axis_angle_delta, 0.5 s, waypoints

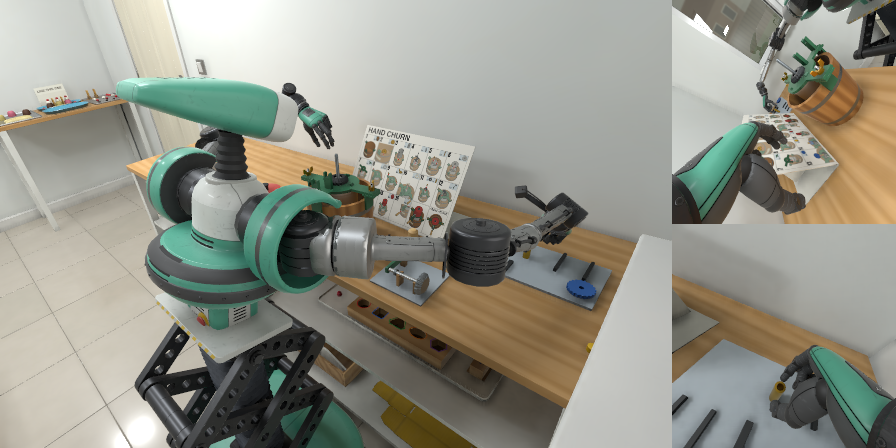R 670 -441 55, 0 34 -94, 100 0 0, 18, tips 15 24 125, 15 70 126, 6 44 74, -10 40 66, -21 39 60. L 628 284 224, 23 -29 -93, 27 94 -23, 76, tips 16 -1 124, 24 -93 126, 6 -92 125, -10 -40 66, -21 -39 60. Base. Camera -267 -662 669, 60 61 -52, 68 -73 -9

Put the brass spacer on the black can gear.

right position: 0.0 0.0 0.0; rotation: -0.20 -0.95 -0.23 0.1; gripper: 0.7; thumb: 0.0 0.7 0.0; index: 0.0 -0.8 0.0; middle: 0.0 0.0 0.0; ring: 0.0 0.0 0.0; little: 0.0 0.0 0.0
left position: 0.0 0.0 0.0; gripper: 7.6; thumb: 0.0 0.0 0.0; middle: 0.0 0.0 0.0; ring: 0.0 0.0 0.0; little: 0.0 0.0 0.0
base: 0.0 0.0 0.0
